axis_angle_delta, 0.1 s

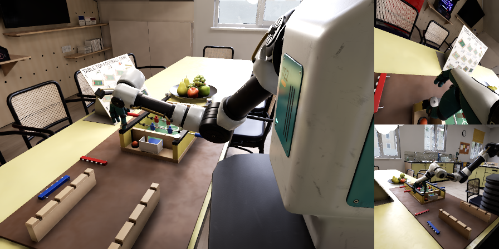R 534 -519 870, 4 -4 -100, 70 -71 5, 57, tips 15 10 124, 24 82 125, 6 82 125, -10 40 66, -21 39 60. Base. Camera 166 289 1286, 11 -89 -45, -99 -13 0

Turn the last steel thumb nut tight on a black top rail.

position: 1.6 -0.3 0.1; rotation: -0.85 -0.47 -0.23 0.1; gripper: 5.6; thumb: 0.0 0.1 0.0; index: 0.0 0.0 0.0; middle: 0.0 0.1 0.0; ring: 0.0 0.0 0.0; little: 0.0 0.0 0.0
base: 0.0 0.0 0.0
